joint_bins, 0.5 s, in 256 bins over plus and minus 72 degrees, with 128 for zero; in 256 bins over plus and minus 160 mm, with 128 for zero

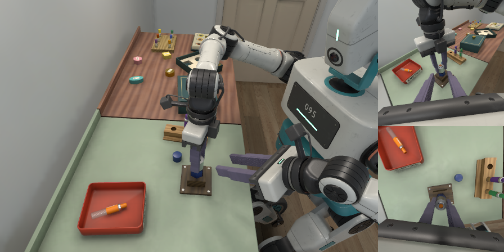R joints 113 5 -94 69 -68 96 -79, 479 14 83, 0 0 -100, -59 -81 0, 33. L joints 140 67 -118 127 -60 39 -7, 430 98 158, 40 -71 -57, -87 -49 0, 42. Torso joints 206. Base. Camera 646 462 654, -22 -71 -67, -96 27 3

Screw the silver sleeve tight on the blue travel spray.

136 127 116 129 139 120 229 53 128 128 128 128 128 128 128 84 128 128 128 128
